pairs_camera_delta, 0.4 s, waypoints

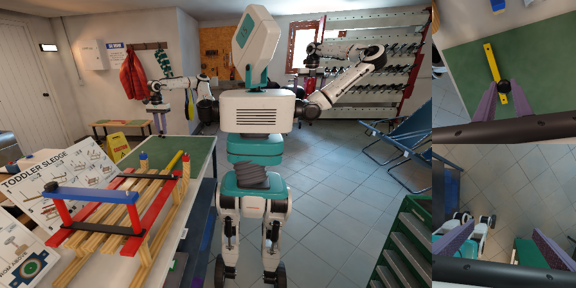R 529 -266 1141, 4 92 40, 99 3 -16, 128. L -316 -72 1149, 4 91 40, -96 -8 28, 29. Base. Camera 602, -4 -92 -40

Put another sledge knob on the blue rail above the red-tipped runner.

R: position x=+0 y=+0 z=+0 | L: position x=-15 y=-13 z=-63 rotation rx=-1.1 ry=-24.9 rz=-10.9 grip=-29 | base forward=+0 left=+0 turn_left=+0.0
